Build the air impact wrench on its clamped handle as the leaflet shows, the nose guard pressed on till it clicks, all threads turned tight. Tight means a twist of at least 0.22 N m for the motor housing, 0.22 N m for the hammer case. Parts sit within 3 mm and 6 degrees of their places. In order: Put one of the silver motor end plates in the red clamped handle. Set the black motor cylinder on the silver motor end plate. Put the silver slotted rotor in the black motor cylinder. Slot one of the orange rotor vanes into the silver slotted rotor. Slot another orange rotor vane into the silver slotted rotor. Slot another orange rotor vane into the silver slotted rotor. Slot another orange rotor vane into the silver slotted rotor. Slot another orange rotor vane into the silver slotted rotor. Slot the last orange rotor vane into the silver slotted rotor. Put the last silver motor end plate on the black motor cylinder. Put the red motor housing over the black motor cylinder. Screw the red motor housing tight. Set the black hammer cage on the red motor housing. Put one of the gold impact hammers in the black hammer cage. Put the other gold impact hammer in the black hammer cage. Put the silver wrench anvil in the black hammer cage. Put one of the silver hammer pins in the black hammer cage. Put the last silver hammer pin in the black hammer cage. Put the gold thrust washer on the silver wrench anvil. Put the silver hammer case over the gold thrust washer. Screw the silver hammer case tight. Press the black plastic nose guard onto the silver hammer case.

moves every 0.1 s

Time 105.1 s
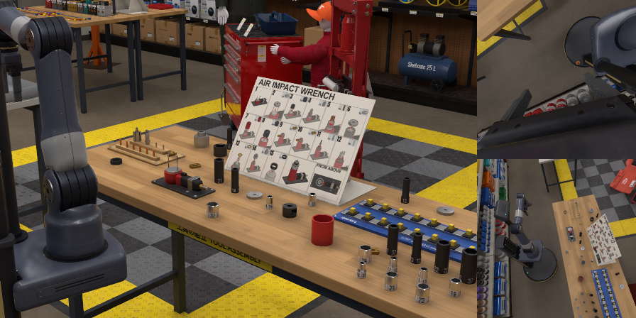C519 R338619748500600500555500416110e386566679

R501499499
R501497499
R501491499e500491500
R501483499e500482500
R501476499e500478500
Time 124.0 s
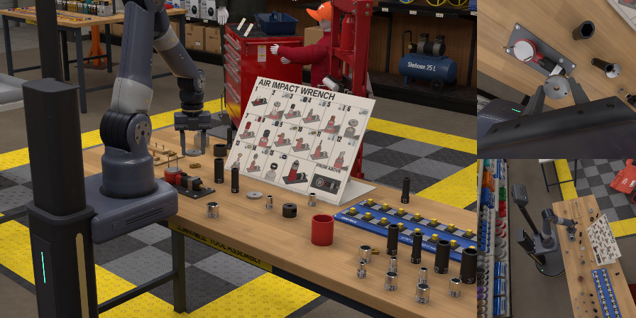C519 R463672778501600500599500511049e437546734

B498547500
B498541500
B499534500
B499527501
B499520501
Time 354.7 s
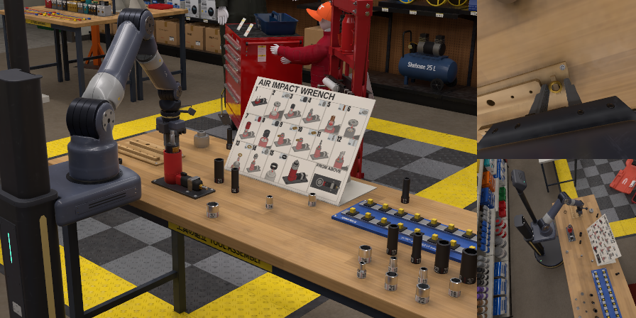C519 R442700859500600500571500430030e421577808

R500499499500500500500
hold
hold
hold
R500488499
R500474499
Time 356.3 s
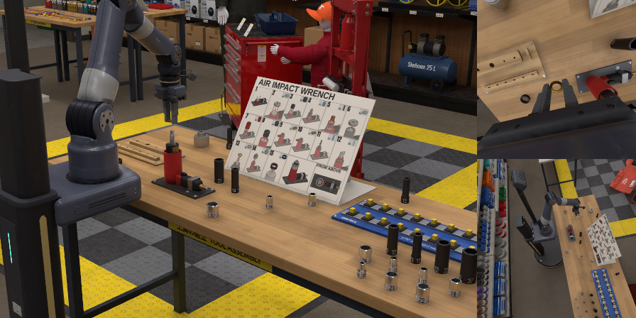C519 R444661830500600501571500430025e412550773

R506479448
R506479449
R506480451
R505483454
R504493460
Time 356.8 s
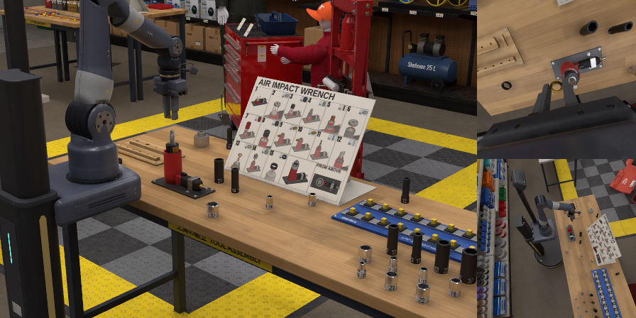C519 R447651803500600501571500430025e402544751

R504504467
R503514480
R502519490
R501513497
hold
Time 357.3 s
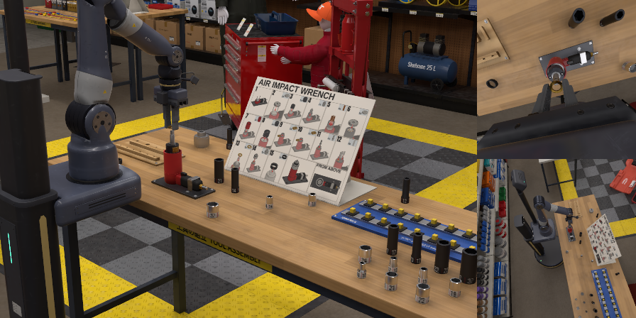C519 R448657793500600500571500430025e402543749

hold
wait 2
R500500500
R500501501
hold
hold
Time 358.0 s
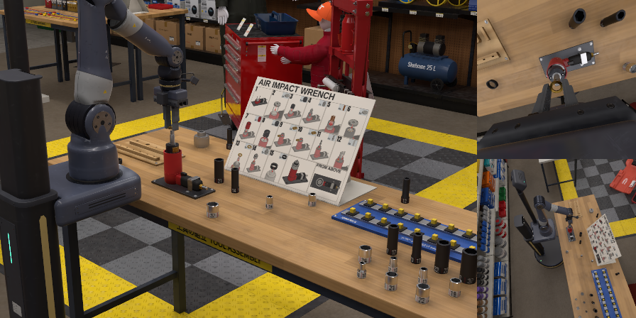C519 R447657794500600500571500430025e402543750

hold
R501501499
R501503499
R501505499
R500505499
R500505500
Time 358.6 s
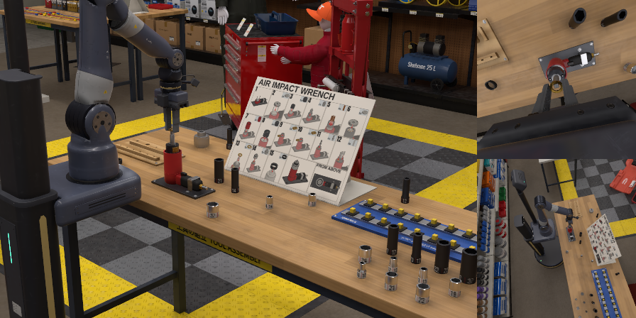C519 R448659793500600500571500430025e403544751

R500505500
R500505499
R500505499
R500505499
R500505500
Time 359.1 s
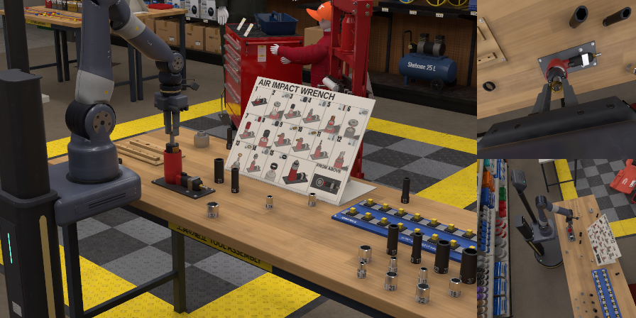C519 R448662793500600500571500430025e405544752

R500505500
R500505500
R500505499
R500506499
R500506499
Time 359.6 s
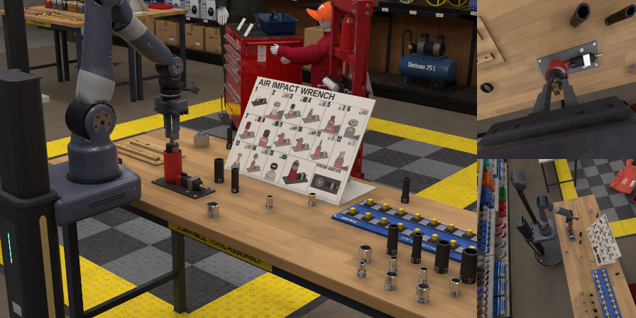C519 R448665793500600500571500430025e407544754

R500505500
R500505500
R500505499
R500505499
R500505499
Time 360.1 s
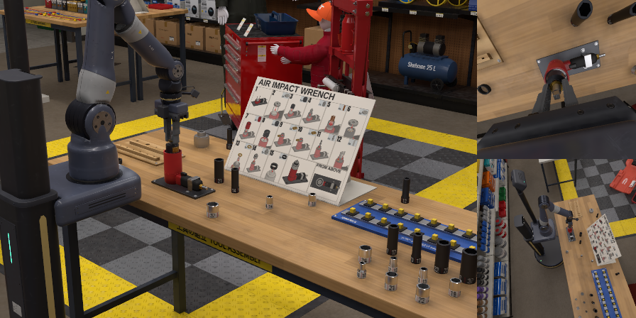C519 R448668793500600500571500430025e409545756

R500504500
hold
hold
hold
R500500499500500500510
R500500499500500500508
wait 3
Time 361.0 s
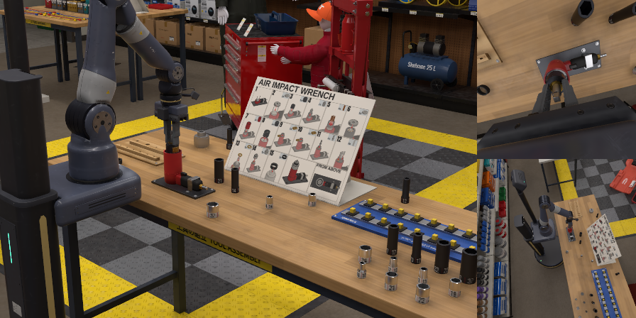C519 R448669793500600500571500430027e409545757

hold
hold
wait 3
R500488500
R500476500
R500467500
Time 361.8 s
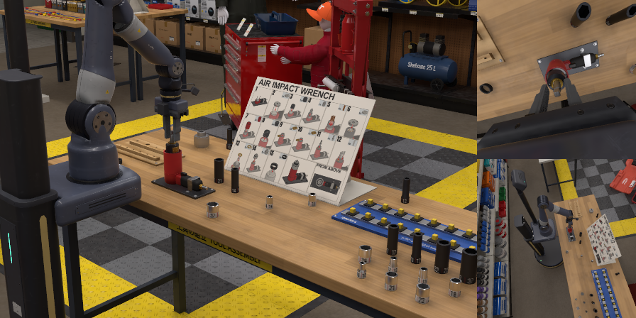C519 R448664794500600500571500430033e406544754

R501463502
R503467511500498500500
R504476522500496500500
R506491532500492501500
R508504538500487501540
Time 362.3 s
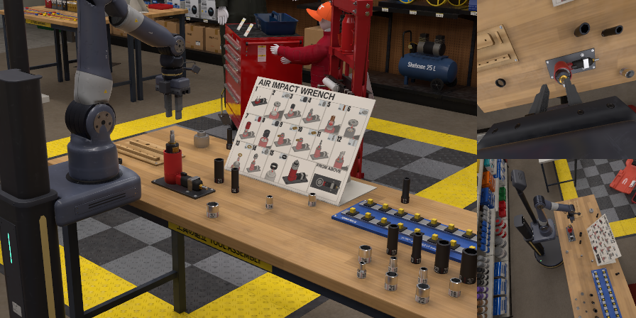C519 R449650800501600500574500433033e403544751

R509512544500481500540
R509515549500476500540
R510515550500473500535
R510515550501470500500
R510515550501467500500
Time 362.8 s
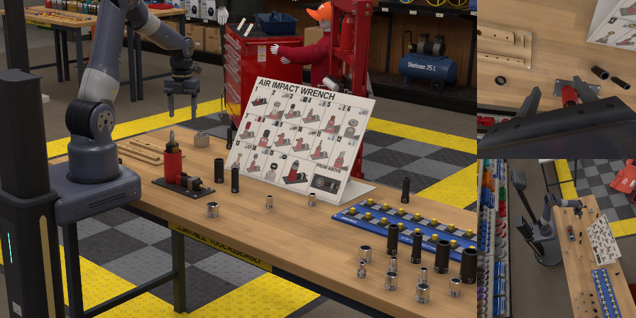C519 R454656826500600499595500469068e416551772

R510515550501466500500
R510515550501465500500
R510515550501466500500
R510515551501466500500
R510515550501467500500
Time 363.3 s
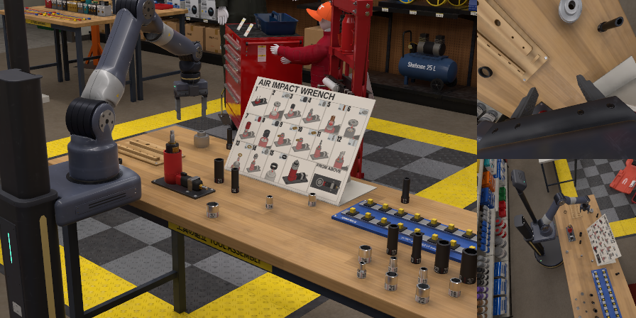C519 R460665854500600499595500532080e424565794

R510514550501469500500
R510514549501472500500
R509514547500477500500
R509514543501481500500
R508518536501486500500
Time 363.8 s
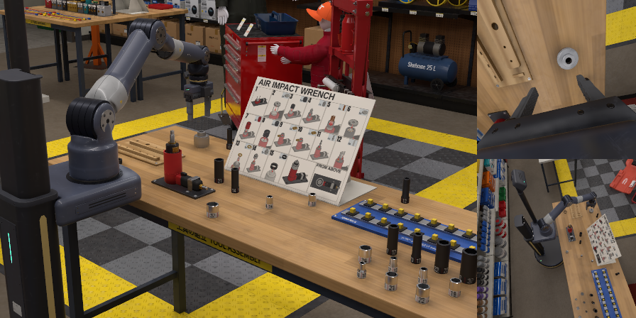C519 R466674883500600499563501577080e430588812

R506521527501492499500
R503523516501497499500
R502521506501499500500
R501512501
R501503499
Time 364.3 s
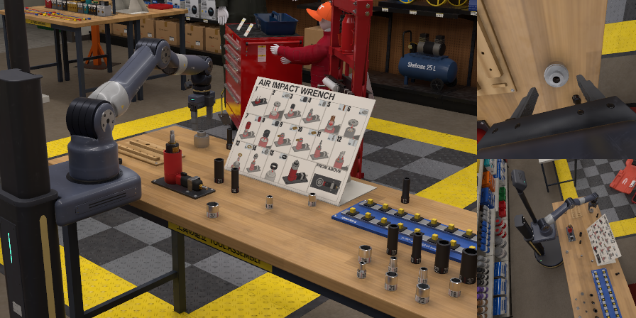C519 R468684892500600499557501582080e433602819

hold
R500499498
hold
R500500499
R498507501
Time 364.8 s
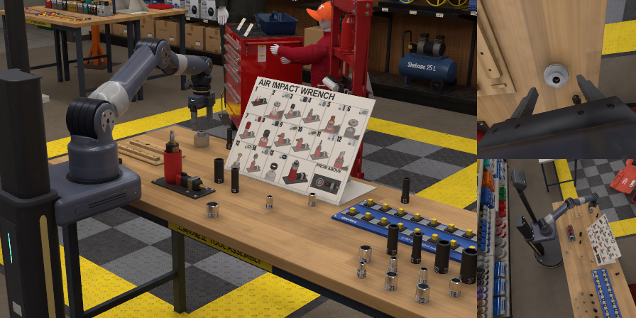C519 R468685892500600500557500582080e433602819

R497516503
R497523502
R499526500
R500525499
R500520499
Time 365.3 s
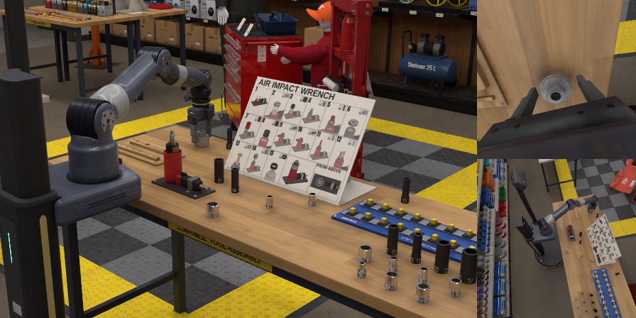C519 R467698893500600500557500582080e433609822

R500512498
hold
hold
R500498499500500500460
R500499499500500500460
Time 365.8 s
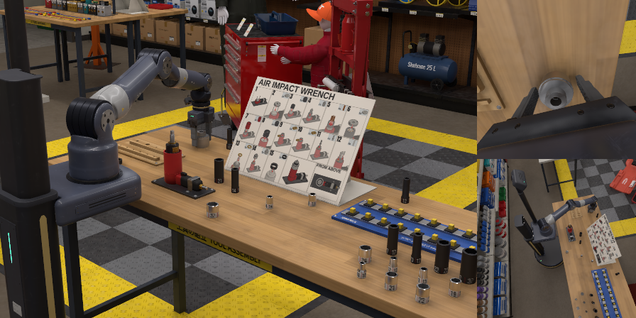C519 R467700893500600500557500582072e433611822

R500499499500500500460
R500499499500500500460
R500499499500500500460
R500499498500500500490
R500499498500500500490
R500499498500500500490
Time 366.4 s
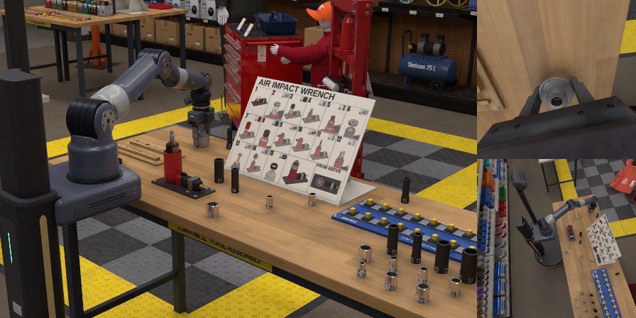C519 R467700893500600500557500582059e433611822

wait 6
R499498498
hold
hold
hold
R500488498
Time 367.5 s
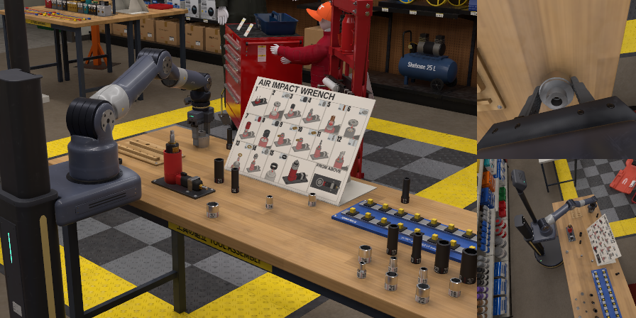C519 R467700893500600499557501582059e433611822

R500475498
R500461499
R500453499
R500450496
R499455490
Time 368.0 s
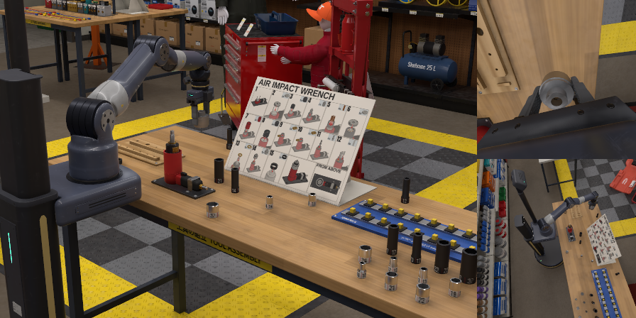C519 R467678891500600500557500582059e432600818

R497464479500498500500
R495471469500495500500
R493477459500491500500
R492482453500489500500
R491485450500486500500
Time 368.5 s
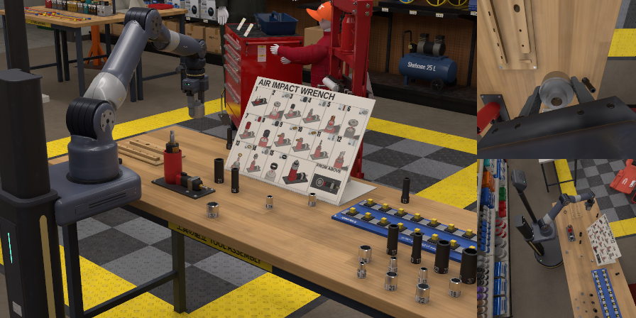C519 R463665872501600500545499590059e427576805

R491486449500484500500
R491486448499483500500
R490485448499482501500
R491485449499481501500
R491485449500480500500
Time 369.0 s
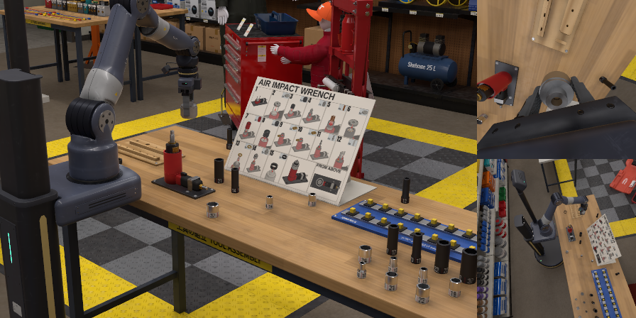C519 R458659847500600500515500599059e420558785

R491485449500480500500
R491485448499480500500
R491486448499482500500
R491486449500483500500
R491485448500484500500
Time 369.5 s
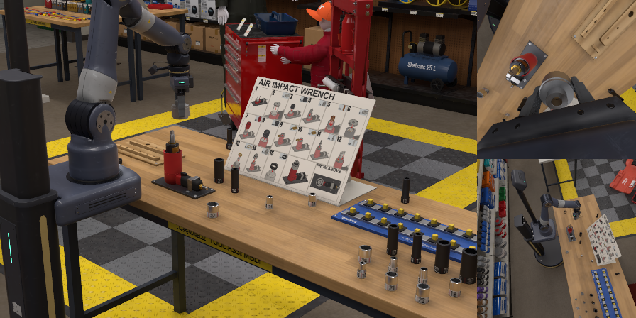C519 R453652819500600501480499598059e410547763

R491486449499485500500
R492488455499489500500
R494492461499492501500
R495502469499495501500
R496514477499497500500
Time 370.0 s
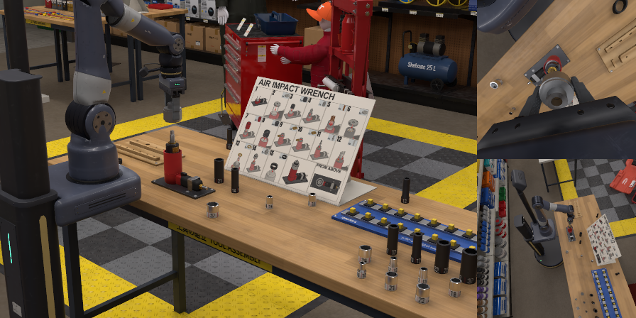C519 R448649795500600500460500592059e399543747

R498526487
R500532495500500500500
R501530499
R501523500
R500513499
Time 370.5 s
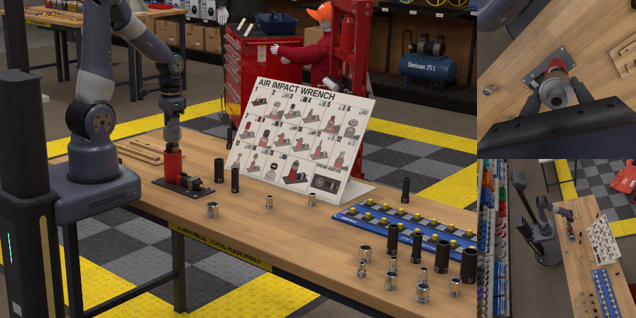C519 R448664793500600500460500592059e405544753

hold
hold
hold
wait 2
R500499501
R500500501
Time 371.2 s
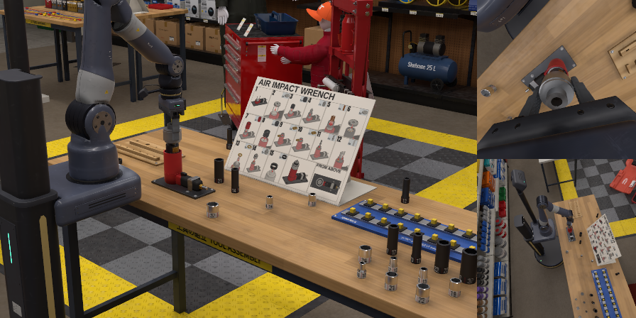C519 R448664793500600500460500592059e406544753

hold
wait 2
R500500499
R500502499
R500504499
R500505499
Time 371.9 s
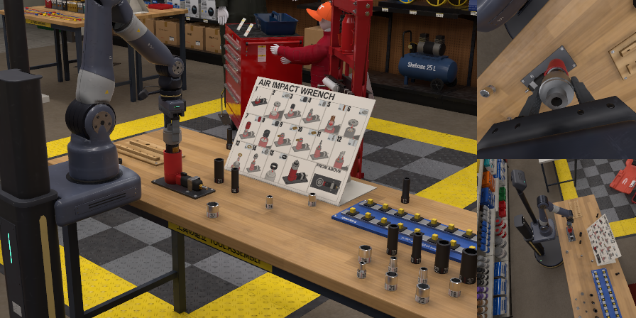C519 R448665793500600500460500592059e407544754

R500505500
R500505500
R499505499
R500505499
R500504500
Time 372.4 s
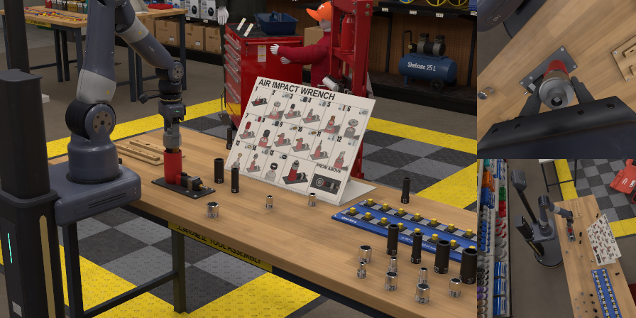C519 R447668793500600500460500592059e409545756

R500504500
R500505499
R500505499
R500504500
R500504500
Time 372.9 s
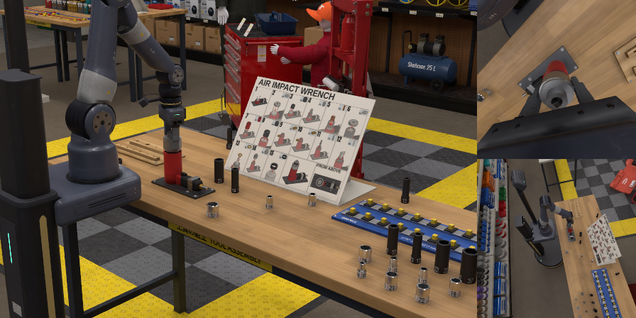C519 R447671793500600500460500592059e411546758

R500504499
hold
hold
hold
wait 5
R500500500500500500510
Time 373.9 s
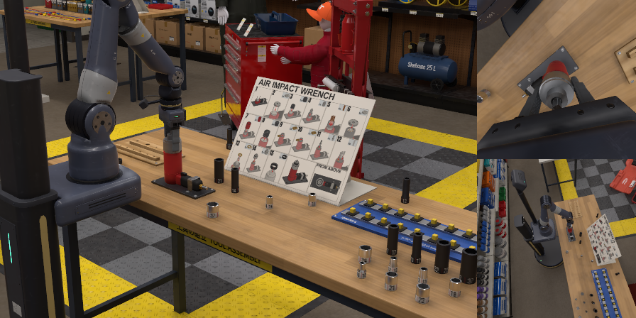C519 R447673793500600500460500592059e412546759

R500500500500500500508
hold
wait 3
R500499499
R500499499500499500500
R500499499500496500500
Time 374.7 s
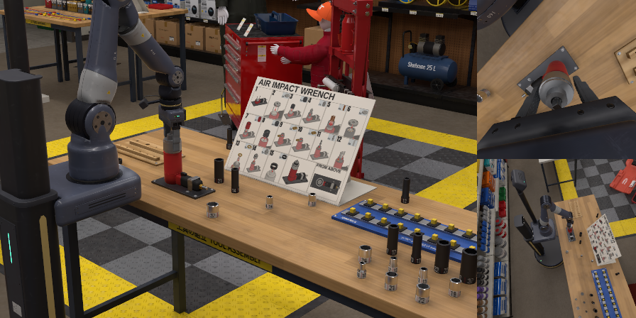C519 R447673793500600500460500591067e412546759

R500500499500493500500
R500500499500495500500
R500500500500498500500
hold
hold
hold
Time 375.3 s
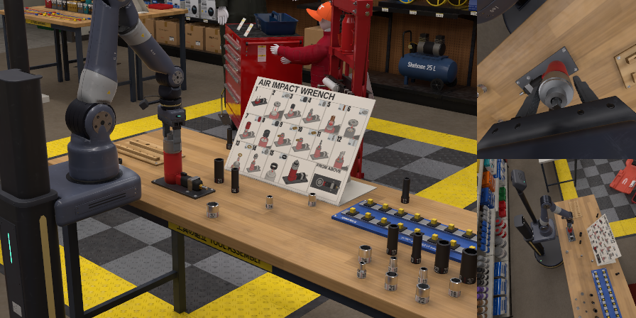C519 R447673793500600500453500588067e412546759

R500499499500500500460
R500499499500500500460
R500500499500500500460
R500500500500500500490
R500500500500500500490
R500500500500500500490
R500500500500512500500
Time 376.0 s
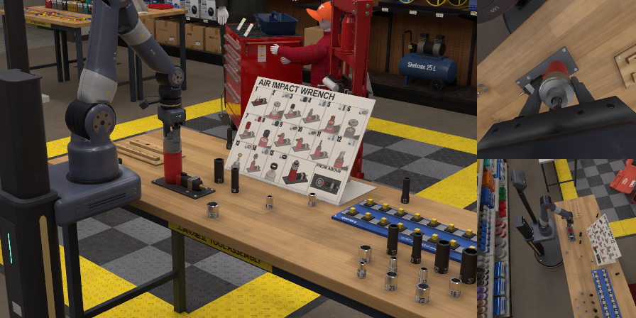C519 R447672793500600500453500588058e412546759

R500500500500534500500
R500500499500550500500
R500500499500554500500
R500500499500554500500
R500500499500554500500
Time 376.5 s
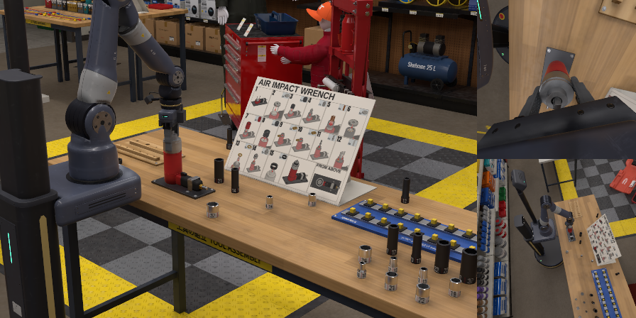C519 R447672793500600500535500594058e412546759

R500500499500555500500
R500500499500554500500
R500500498500555500500
R500500498500554500500
R500500498499555500500
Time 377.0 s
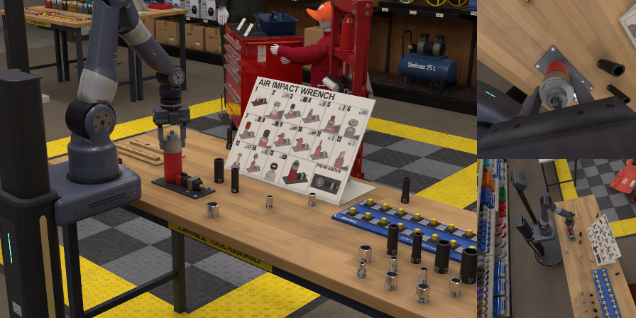C519 R448673793500600500596500528058e412546759

R500499498499554500500
R499499498499554500500
R499499498499555500500
R499499498499555500500
R499499498499554500500
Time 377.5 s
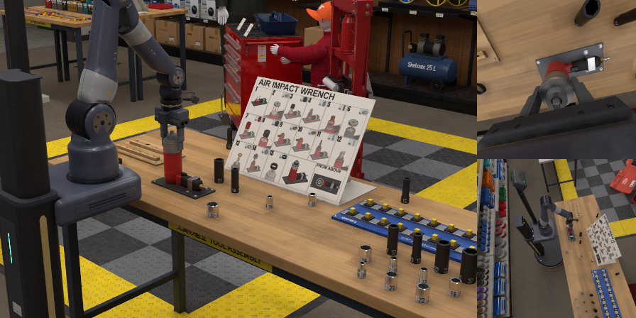C519 R448673793500600501567501426058e412546759

R499499498499554500500
R498499498499554500500
R498499498499554500500
R498499499499554500500
R498499499499554500500
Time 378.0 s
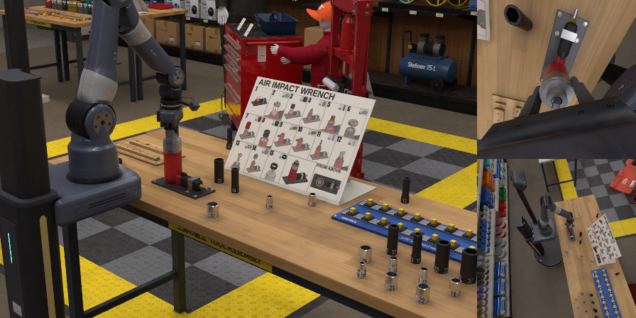C519 R448673793500600501472501404058e412546759

R498499499499555501500
R498499499500554501500
R498499500500554500500
R499499500500555501500
R499499500500554501500
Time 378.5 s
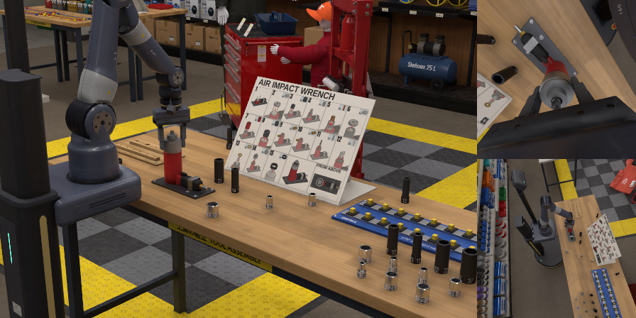C519 R448673793501600500406501465058e412546759

R499499500500555500500
R499499500500554500500
R499499500500542501500
R500499500500521500500
hold
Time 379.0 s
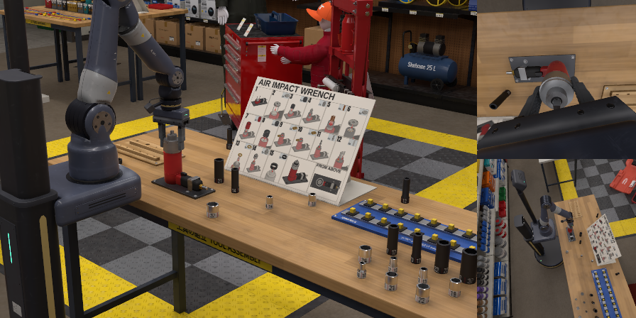C519 R448673793500600500414500551058e412546759

hold
hold
R500499500500500500510
R500499500500500500509
hold
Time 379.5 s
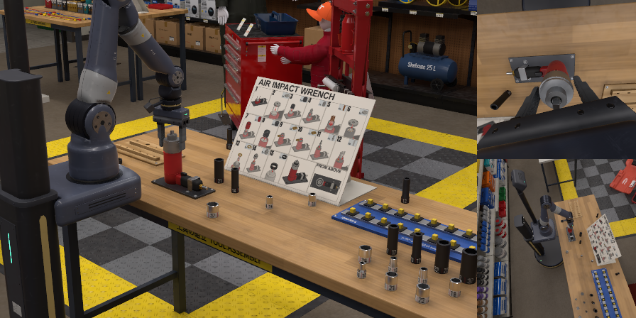C519 R448673793500600500415500552067e412546759

hold
R500499499500487501500
R500499499500466501500
R500500500500451500500
R500500500500446500500
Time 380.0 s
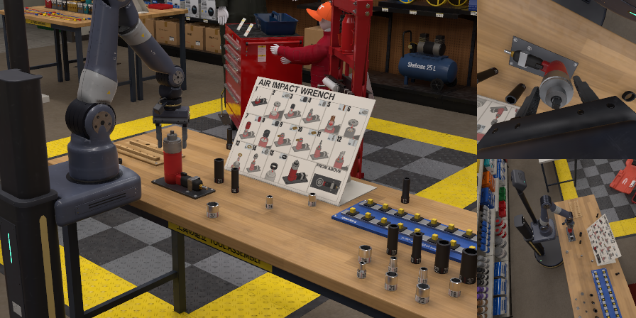C519 R448672793500600500400500500067e412546759

R500500499500446500500
R500500499501446500500
R500500499500445501500
R500499499500446501500
R500499500500445500500
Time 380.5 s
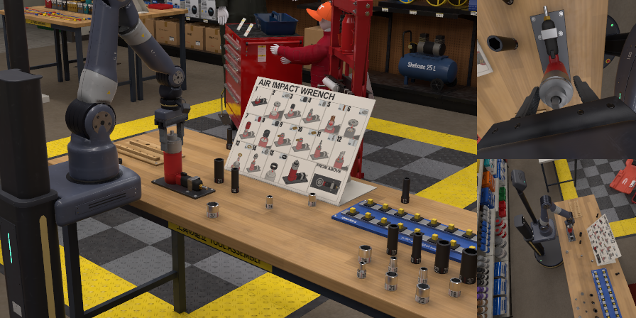C519 R448672793500600500448500414067e412546759

R500500500500446500500
R500500500500446500500
R500500499500446500500
R500500499500446501500
R500500499500446501500
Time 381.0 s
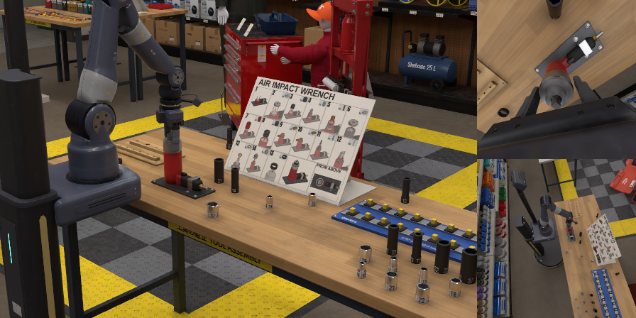C519 R447673793500600500537500407067e412546759

R500499500500446500500
R500499500500446500500
R500500499500445500500
R500500499500446500500
R500500499500446500500
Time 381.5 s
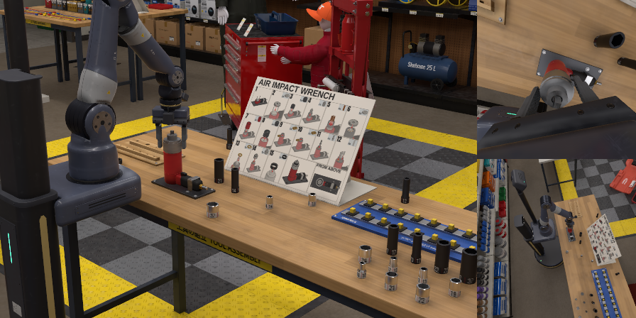C519 R447673793500600500599500483067e412546759

R500500500500445500500
R500500500500446501500
R500499499500445501500
R500499499500446500500
R500500499500446500500
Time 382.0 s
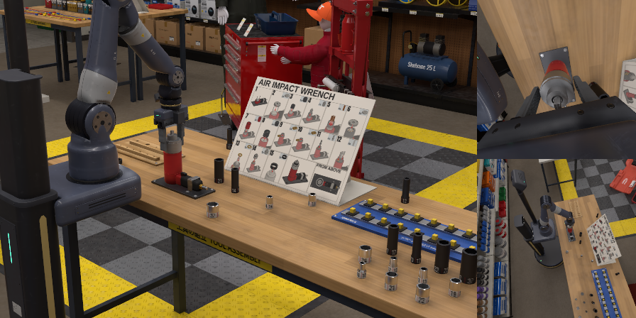C519 R447672793500600500557500582067e412546759

R500500500500446500500
R501500500501446500500
R500499500501446500500
R500500499500446500500
R500500499500458500500
